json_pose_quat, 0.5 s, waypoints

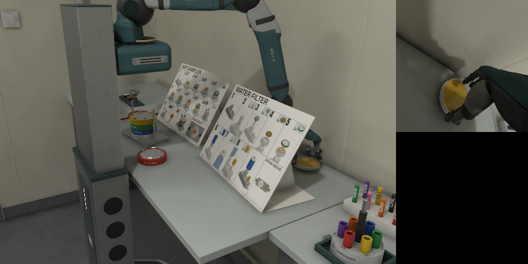R 550 -309 877, -7 -13 -99, 93 -37 -2, 55, tips 15 1 124, 16 96 126, 6 44 65. Base. Camera -342 -1092 1412, 46 81 -36, 87 -50 0
{"arm": {"position": [0.550, -0.309, 0.877], "rotation": [0.031, 0.826, 0.559, -0.066], "gripper": 0.055, "thumb": [0.015, 0.001, 0.124], "index": [0.016, 0.096, 0.126], "middle": [0.006, 0.044, 0.065]}, "base": [0.000, 0.000, 0.000]}

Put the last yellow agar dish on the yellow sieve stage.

{"arm": {"position": [0.542, -0.308, 0.945], "rotation": [0.026, 0.826, 0.560, -0.068], "gripper": 0.040, "thumb": [0.016, 0.010, 0.125], "index": [0.015, 0.085, 0.127], "middle": [0.006, 0.045, 0.063]}}
